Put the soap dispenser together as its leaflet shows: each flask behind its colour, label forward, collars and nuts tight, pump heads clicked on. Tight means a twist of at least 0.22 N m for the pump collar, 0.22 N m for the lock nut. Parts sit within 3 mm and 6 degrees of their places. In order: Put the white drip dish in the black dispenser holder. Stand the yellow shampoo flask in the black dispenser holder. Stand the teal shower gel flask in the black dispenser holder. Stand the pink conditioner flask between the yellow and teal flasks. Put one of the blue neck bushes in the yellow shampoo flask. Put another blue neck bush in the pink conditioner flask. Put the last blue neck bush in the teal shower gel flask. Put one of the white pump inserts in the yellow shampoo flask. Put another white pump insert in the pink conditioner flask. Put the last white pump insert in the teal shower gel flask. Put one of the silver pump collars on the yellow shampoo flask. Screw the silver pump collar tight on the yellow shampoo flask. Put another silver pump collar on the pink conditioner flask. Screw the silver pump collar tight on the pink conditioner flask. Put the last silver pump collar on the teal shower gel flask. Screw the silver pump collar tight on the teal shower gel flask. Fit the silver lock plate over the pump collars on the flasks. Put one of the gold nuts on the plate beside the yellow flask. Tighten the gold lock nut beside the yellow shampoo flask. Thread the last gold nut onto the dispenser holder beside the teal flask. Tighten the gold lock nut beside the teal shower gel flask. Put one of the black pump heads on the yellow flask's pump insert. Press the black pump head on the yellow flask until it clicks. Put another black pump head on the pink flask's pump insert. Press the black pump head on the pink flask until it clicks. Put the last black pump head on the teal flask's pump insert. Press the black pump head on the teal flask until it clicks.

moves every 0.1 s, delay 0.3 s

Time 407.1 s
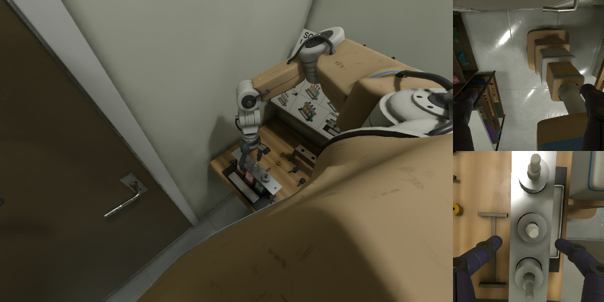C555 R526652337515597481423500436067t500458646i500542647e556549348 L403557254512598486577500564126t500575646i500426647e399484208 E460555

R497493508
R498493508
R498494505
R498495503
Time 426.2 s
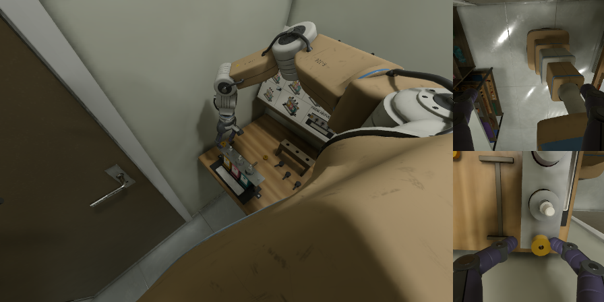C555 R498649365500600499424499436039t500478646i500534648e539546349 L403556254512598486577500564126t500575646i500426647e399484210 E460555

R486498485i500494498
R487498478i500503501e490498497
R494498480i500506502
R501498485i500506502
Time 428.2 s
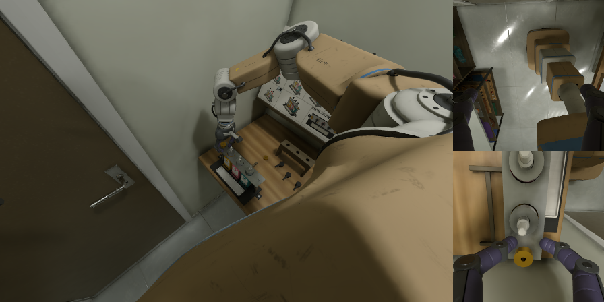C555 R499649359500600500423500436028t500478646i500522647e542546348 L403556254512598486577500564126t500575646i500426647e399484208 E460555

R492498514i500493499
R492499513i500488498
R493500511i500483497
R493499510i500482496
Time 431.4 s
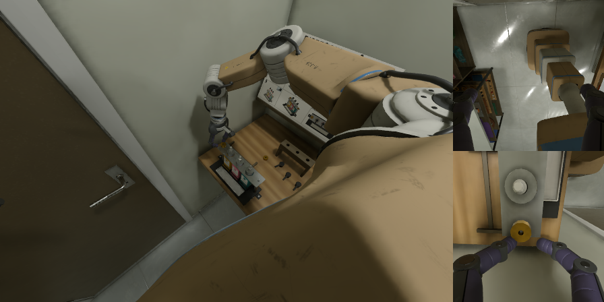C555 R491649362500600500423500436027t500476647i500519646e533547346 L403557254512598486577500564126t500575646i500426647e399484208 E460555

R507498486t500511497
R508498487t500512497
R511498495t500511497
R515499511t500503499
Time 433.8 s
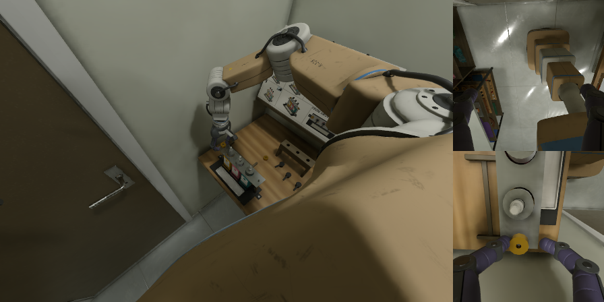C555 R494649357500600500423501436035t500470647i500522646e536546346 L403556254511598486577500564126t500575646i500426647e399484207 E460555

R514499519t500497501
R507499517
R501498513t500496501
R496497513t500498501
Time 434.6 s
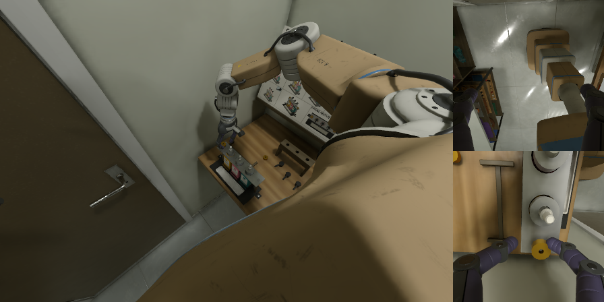C555 R499649364500600499424499435038t500478646i500532648e540546349 L403556254512598486577500564126t500575646i500426647e399484209 E460555

R491498501i500485496
R487498485i500496499
R488498478i500504501
R493498480i500506502e495498499
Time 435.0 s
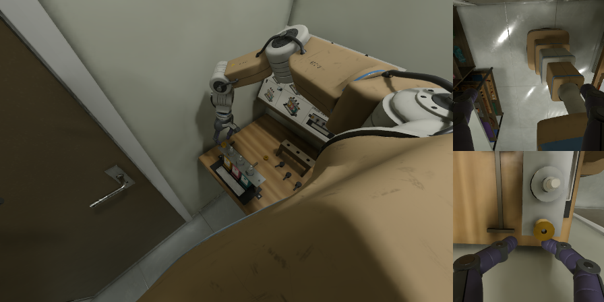C555 R495649368500600499423500436024t500478646i500518646e534547346 L403556254512598486577500564126t500575646i500426647e399484208 E460555

R500498484
R504499485i500503501
R507499485t500506498
R508498485t500509498
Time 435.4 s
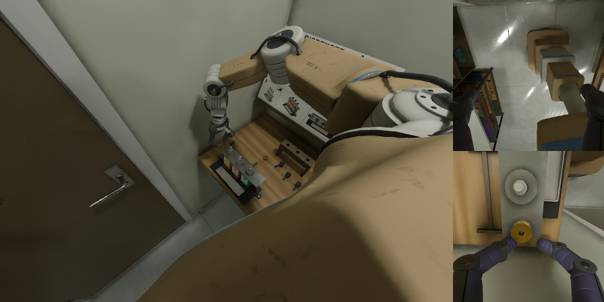C555 R491649362500600500423500436027t500475647i500519646e533547346 L403556254512598486577500564126t500575646i500426647e399484208 E460555

R508498485t500511497
R508498486t500512497
R506499490t500511497
Rt500503499
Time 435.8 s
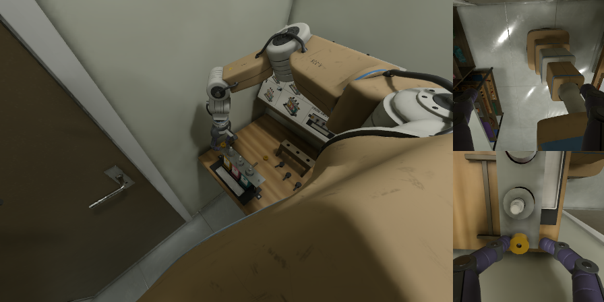C555 R494649358500600500423501436035t500470647i500521647e536546346 L404556254511598486577500564126t500575646i500426647e399484207 E460555

R502499498t500497501
Rt500495502
hold
hold
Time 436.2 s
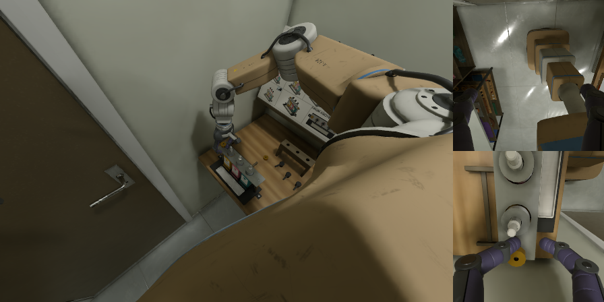C555 R496649355500600500423500436023t500482644i500521647e540546348 L403556254512598486577500564126t500575646i500426647e399484208 E460555

R508498509
R514499519
R511499520
R504499515
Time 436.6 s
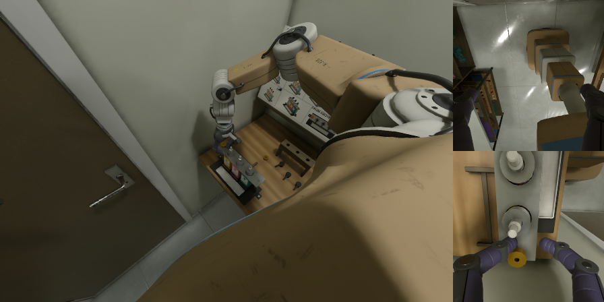C555 R497649355500600500423500436027t500478646i500522647e541546348 L403556254512598486577500564126t500575646i500426647e399484208 E460555

R498498513
R494498514i500495499
R492499513i500490498
R492499512i500485497
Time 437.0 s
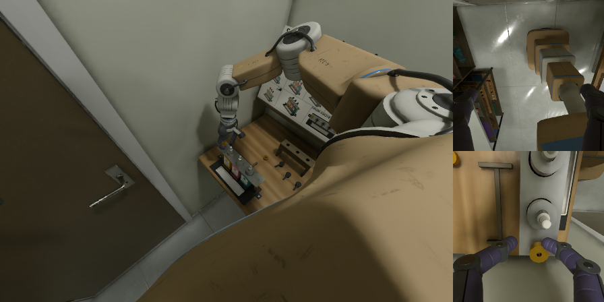C555 R500649362500600499424499436034t500478646i500528648e541546348 L403556254512598486577500564126t500575646i500426647e399484209 E460555

R493499511i500482496
R493498507i500483496
R489498493i500489497
R486498481i500500501
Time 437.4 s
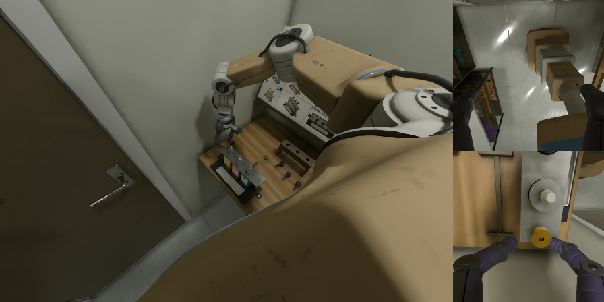C555 R497649367500600499423500436034t500478646i500528648e536547347 L403557254512598486577500564126t500575646i500426647e400484208 E460555

R489498478i500505502
R497498482i500507502
R503498486e502497501
R506499485t500504499
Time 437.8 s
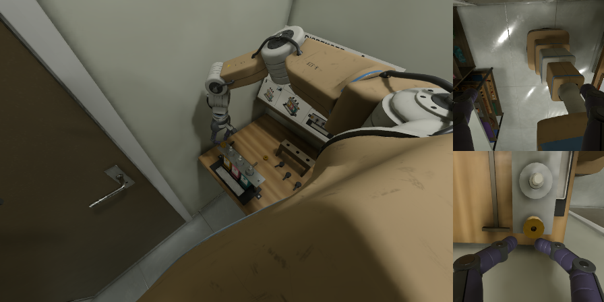C555 R491649364500600500423500436022t500478646i500516645e533548346 L403556254511598486577500564126t500575646i500426647e399484208 E460555

R508499484t500507498
R508498485t500510497
R507498486t500512497
R509499489t500512497
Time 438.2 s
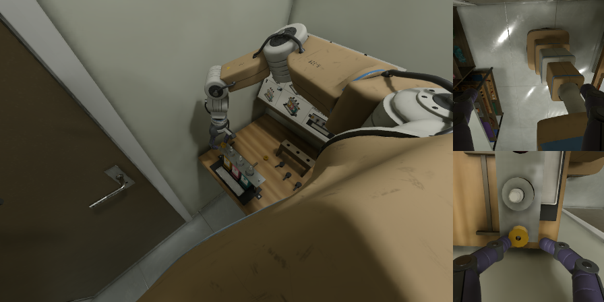C555 R493649359500600501423501436036t500470648i500522647e536546346 L404556254512598486577500564126t500575646i500426647e399484207 E460555

R513499503t500509498
R516499517t500500501
R511499519t500496501
R504498515t500495501
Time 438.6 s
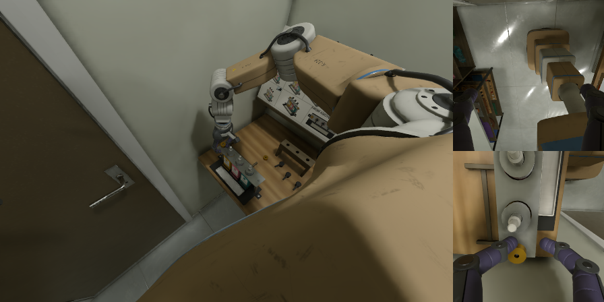C555 R497649355500600500423500436024t500481645i500522647e541546348 L403556254512598486577500564126t500575646i500426647e399484209 E460555

R498498512
R493498513i500494499
R492499513i500489498
R493499512i500485497
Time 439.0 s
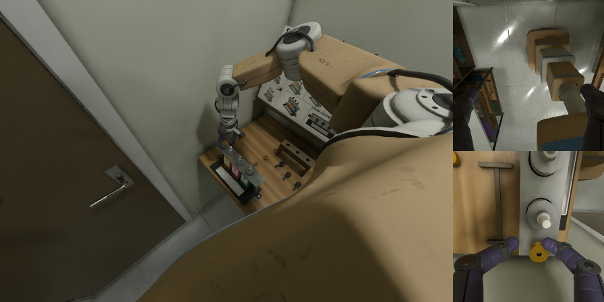C555 R500649362500600499423499436031t500479646i500527647e542546348 L403556254512598486577500564126t500575646i500426647e399484208 E460555

R494499511i500483497
R493498508i500483496
R489498493i500488497
R486498480i500499500
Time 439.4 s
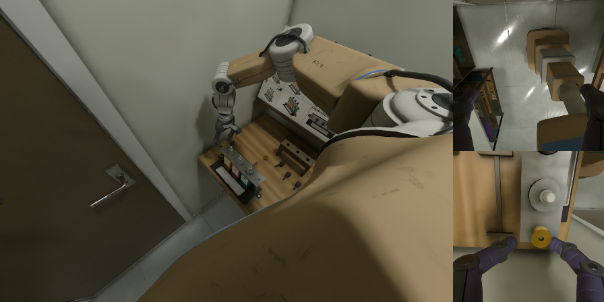C555 R497649366500600499423499436037t500478646i500531648e538547347 L403557254512598486577500564126t500575646i500426647e400484209 E460555

R489498478i500505502
R497498483i500507502
R503499486
R506499484
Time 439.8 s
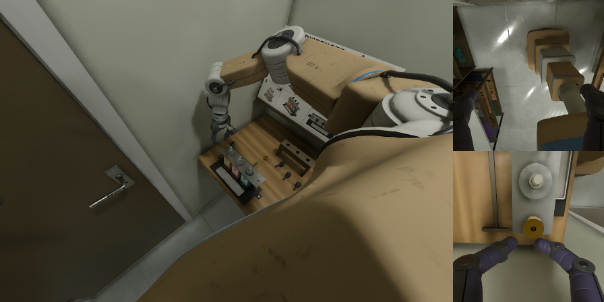C555 R492649365500600500423500436020t500478646i500515645e533548346 L403556254511598486577500564126t500575646i500426647e399484208 E460555

R508498484t500507499e503497502
R508498485t500511498i500501500e505496501
R507498487t500512498e506500501
R508499490t500512498
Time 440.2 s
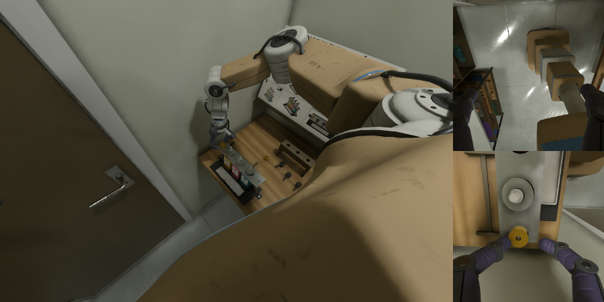C555 R492649359500600501423501436035t500470647i500521646e535547346 L404556254512598486577500564126t500575646i500426647e399484207 E460555

R513499503t500508498
R516499517t500501500
R511499520t500496501
R504498515t500495501
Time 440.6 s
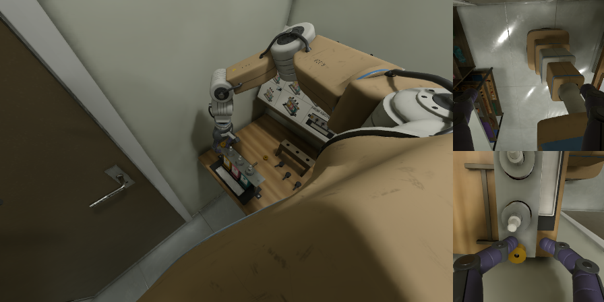C555 R497649355500600500423500436024t500482645i500522647e541546348 L403556254512598486577500564126t500575646i500426647e399484209 E460555

R498498512t500496501
R494498513t500498500i500494499
R493499513i500488498
R493499512i500484497
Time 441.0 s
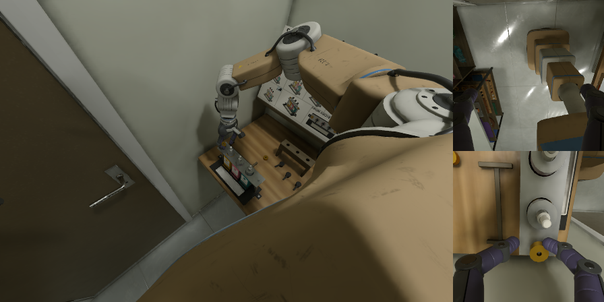C555 R500649362500600499424499436034t500479646i500530648e540546348 L403556254512598486577500564126t500575646i500426647e399484209 E460555

R494499510i500482497
R493499507i500483496
R489498493i500489497
R485498481i500499500
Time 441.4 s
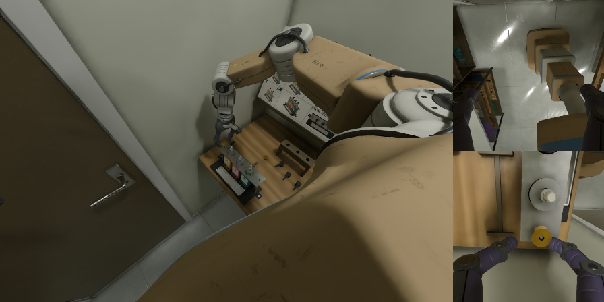C555 R497649367500600499423500436034t500478646i500528648e536547347 L403557254512598486577500564126t500575646i500426647e400484208 E460555

R489498478i500505501
R497498482i500507502
R504498486
R507499484i500503501
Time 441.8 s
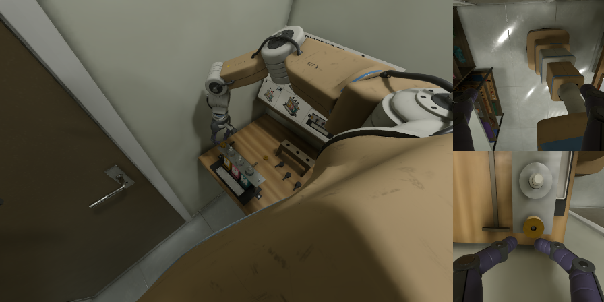C555 R492649365500600500423500436020t500478646i500515645e533548346 L403556254511598486577500564126t500575646i500426647e399484208 E460555

R508499484t500507499
R508499485t500510498
R507498486t500512498
R508498490t500512497
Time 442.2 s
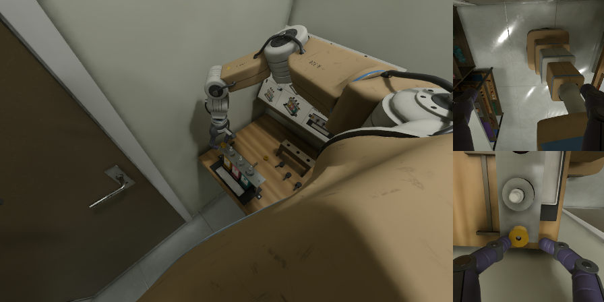C555 R493649359500600501423501436035t500469647i500521646e537547346 L404556254512598486577500564126t500575646i500426647e399484207 E460555

R513499504t500508498
R516499517t500499500e506497502
R511499519t500496501e502496500
R504498515t500495501
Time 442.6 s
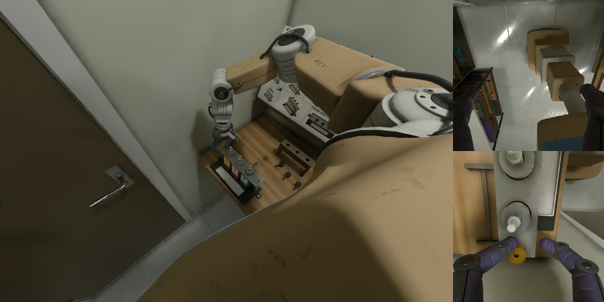C555 R497649356500600500423500436023t500482645i500521647e541547348 L403556254512598486577500564126t500575646i500426647e399484209 E460555

R498498512
R494498514i500494499
R492499514i500490498
R493500512i500485497
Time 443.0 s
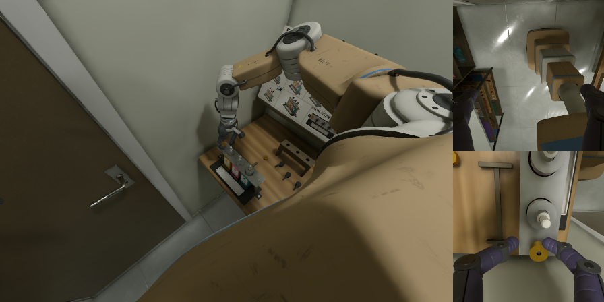C555 R500649362500600499423499436032t500479646i500527648e541546348 L403556254512598486577500564126t500575646i500426647e399484208 E460555

R494500510i500482496
R493499508501499500500i500483496
R491498498501492500500i500488497
R490497489501485500500i500501500
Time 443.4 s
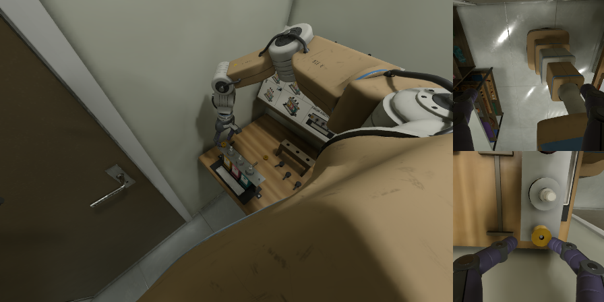C555 R497649367500600499423499436036t500478646i500531648e537547347 L403557254512598486577500564126t500575646i500426647e400484209 E460555

R496498485500481500500i500506502
R505499486500481500500i500507502
R509499488500481500500
R508499491500482500500
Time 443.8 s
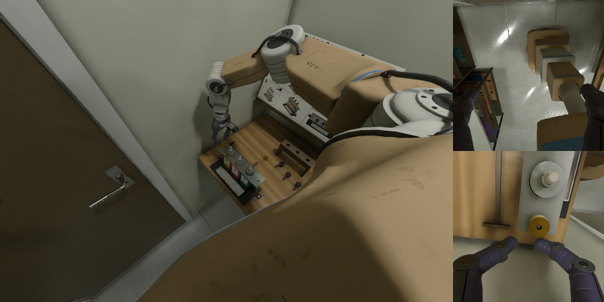C555 R493649367500600500431500427020t500478646i500515644e533547346 L403556254511598486577500564126t500575646i500426647e399484208 E460555

R506499494500489500500i500501500
hold
hold
hold
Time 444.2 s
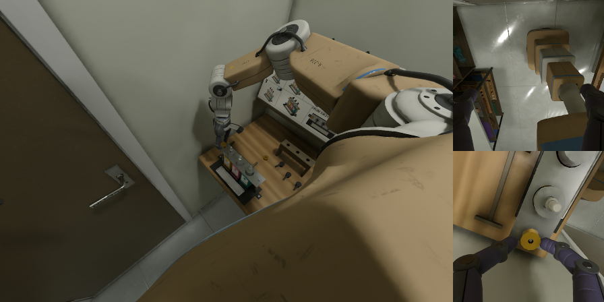C555 R495649362500600500456500410028t500478646i500522647e536545347 L403556254512598486577500564126t500575646i500426647e399484208 E460555

R499500499
R499502498
hold
hold
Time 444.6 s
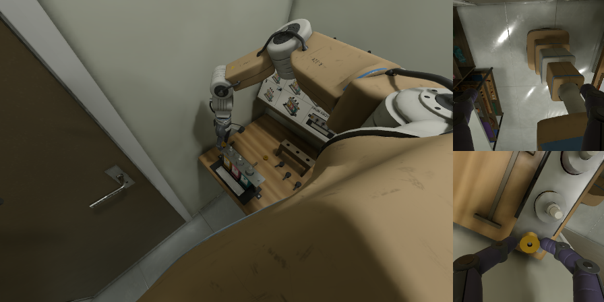C555 R496649362500600500458500409028t500478646i500522647e536545347 L403556254512598486577500564126t500575646i500426647e399484208 E460555

hold
Rt500504500i500495500
hold
Rt500504500i500495500
Ri500498500
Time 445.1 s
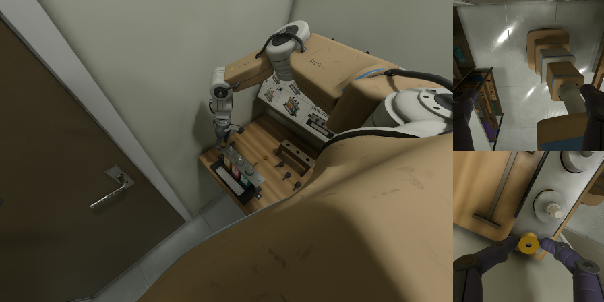C555 R495650362500600500457500410027t500478646i500522647e536546347 L403556254512598486577500564126t500575646i500426647e399484208 E460555

Rt500509497i500485495
Rt500519492i500471486
Rt500526486i500461477
Ri500463478
R500498499500503500500t500526487i500462478
R500498499500509500500
R500497499500513500500
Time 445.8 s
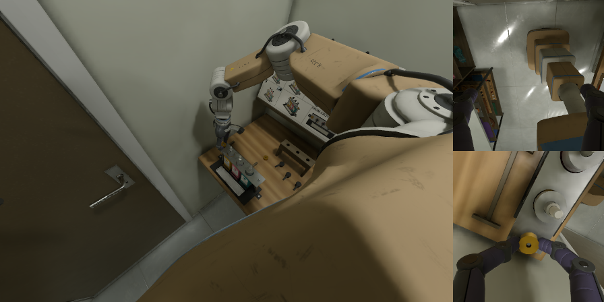C555 R495650362500600500457500410018t500483645i500517646e536546347 L403556254512598486577500564126t500575646i500426647e399484208 E460555

R500497499500514500500
R500498498501514500500
R500498498501514500500e498500499
R500498499500512500500
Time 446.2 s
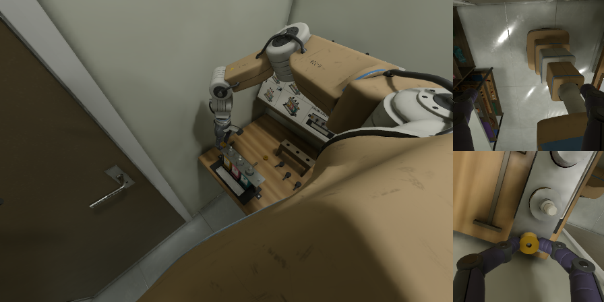C555 R495650362500600499445500416017t500483645i500517646e536546347 L403556254512598486577500564126t500575646i500426647e399484208 E460555

R500498499500509500500
R500497498500506500500
R500498498500505500500
R500498499500505500500
